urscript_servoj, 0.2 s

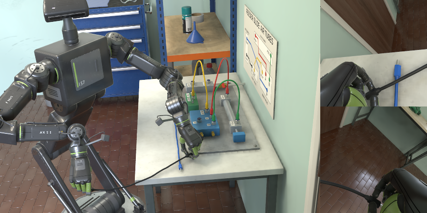R joints 64 70 -86 122 39 -82 102, 418 -343 855, -6 6 -100, 73 -68 -8, 2, tips 18 34 106, 18 57 107, 7 45 63, -10 43 56, -22 42 51. L joints 57 21 -66 81 36 -70 44, 576 61 833, -9 1 -100, -98 19 9, 2, tips 18 -35 105, 18 -58 108, 7 -45 63, -10 -43 56, -22 -42 51. Torso joints 426. Base. Camera 1440 -1067 1802, -59 67 -46, 77 63 -8
servoj([1.1093, 1.2210, -1.4932, 2.1214, 0.6764, -1.4383, 1.7788]) # right
rq_move(250) # right
set_thumb([0.018, 0.034, 0.106]) # right
set_index([0.018, 0.057, 0.107]) # right
set_middle([0.007, 0.045, 0.063]) # right
set_ring([-0.010, 0.043, 0.056]) # right
set_little([-0.022, 0.042, 0.051]) # right
servoj([0.9937, 0.3658, -1.1565, 1.4103, 0.6362, -1.2229, 0.7700]) # left
rq_move(251) # left
set_thumb([0.018, -0.035, 0.105]) # left
set_index([0.018, -0.058, 0.108]) # left
set_middle([0.007, -0.045, 0.063]) # left
set_ring([-0.010, -0.043, 0.056]) # left
set_little([-0.022, -0.042, 0.051]) # left
set_torso([0.426])
set_base([0.000, 0.000, 0.0000])

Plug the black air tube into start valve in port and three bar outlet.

servoj([1.1202, 1.2261, -1.4862, 2.1293, 0.6897, -1.4438, 1.7638]) # right
rq_move(255) # right
set_thumb([0.018, 0.040, 0.104]) # right
set_index([0.020, 0.050, 0.103]) # right
set_little([-0.021, 0.041, 0.051]) # right
servoj([1.0080, 0.3698, -1.1604, 1.4164, 0.6510, -1.2300, 0.7674]) # left
rq_move(254) # left
set_thumb([0.019, -0.039, 0.104]) # left
set_index([0.020, -0.051, 0.104]) # left
set_middle([0.007, -0.045, 0.062]) # left
set_ring([-0.011, -0.042, 0.056]) # left
set_little([-0.021, -0.041, 0.052]) # left
set_base([0.000, 0.000, -0.0004])
